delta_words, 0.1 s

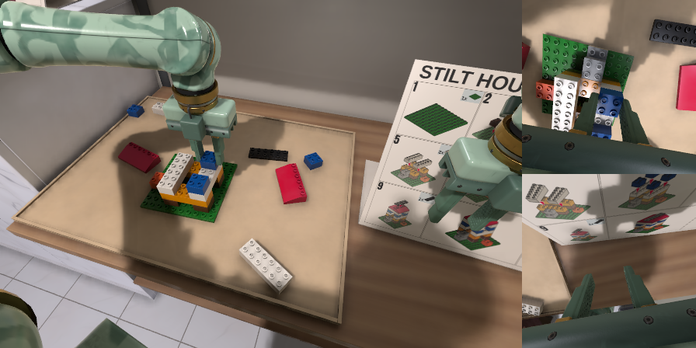R 281 309 195, 0 100 -1, 97 0 -24, 43. L -101 346 358, 0 100 0, 97 0 -22, 30. Base. Head 27 48. Camera 440, 0 74 67, 100 0 0

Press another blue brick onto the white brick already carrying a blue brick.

R up 1 L down 1 tipaway 0 open 13 B500500500 E500500
